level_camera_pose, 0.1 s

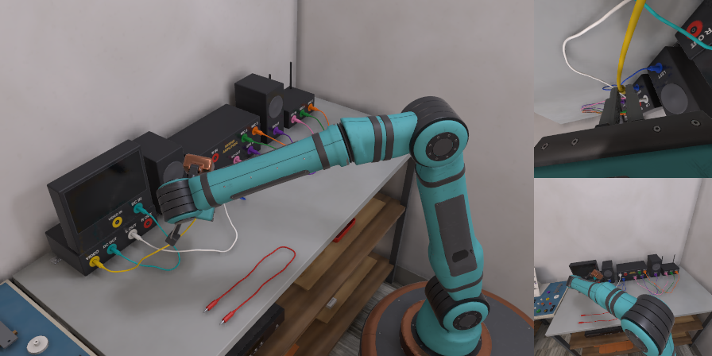R -191 835 970, 3 72 69, -98 -12 17, 11. Camera 955, -1 60 80, 100 2 0
R452709493503572569402488517011

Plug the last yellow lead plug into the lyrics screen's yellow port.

R444704487478570568403486483000
